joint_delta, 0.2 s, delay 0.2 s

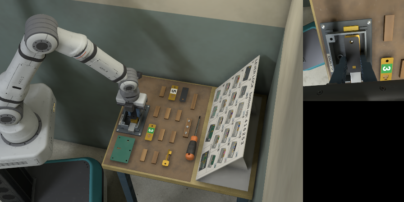R joints -5 29 120 0 32 -67, 509 38 48, 0 0 -100, 95 -31 0, 25. Torso joints 516. Base. Camera 645 -918 1544, -4 56 -83, 100 -6 -8

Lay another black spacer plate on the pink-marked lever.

R500503500500498500515 B500500500
